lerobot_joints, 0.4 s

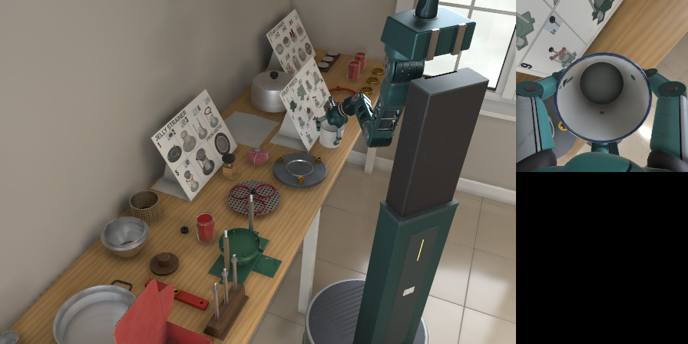R joints 19 13 81 45 -65 94, 554 -84 898, 34 -6 -94, -61 -78 -17, 98, tips 0 -57 153, 50 29 153, -49 28 153. Torso joints 812. Base. Camera -1052 996 2144, 72 -33 -61, -41 -91 0
{"j1.pos": 19.4, "j2.pos": 12.8, "j3.pos": 80.9, "j4.pos": 45.2, "j5.pos": -65.1, "j6.pos": 94.3, "grip.pos": 66, "thumb_x.pos": 0.0, "thumb_y.pos": -56.9, "thumb_z.pos": 152.6, "index_x.pos": 49.9, "index_y.pos": 28.8, "index_z.pos": 152.9, "middle_x.pos": -49.2, "middle_y.pos": 28.4, "middle_z.pos": 153.0, "t1.pos": 811.9, "forward.pos": 0.0, "left.pos": 0.0, "turn_left.pos": 0.0}

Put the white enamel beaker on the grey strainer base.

{"j1.pos": 12.3, "j2.pos": 7.2, "j3.pos": 100.1, "j4.pos": 42.2, "j5.pos": -76.2, "j6.pos": 104.0, "grip.pos": 56, "thumb_x.pos": 0.0, "thumb_y.pos": -45.7, "thumb_z.pos": 152.7, "index_x.pos": 29.9, "index_y.pos": 15.8, "index_z.pos": 150.8, "middle_x.pos": -29.4, "middle_y.pos": 16.1, "middle_z.pos": 150.7, "t1.pos": 812.0, "forward.pos": 0.3, "left.pos": 0.0, "turn_left.pos": 0.0}
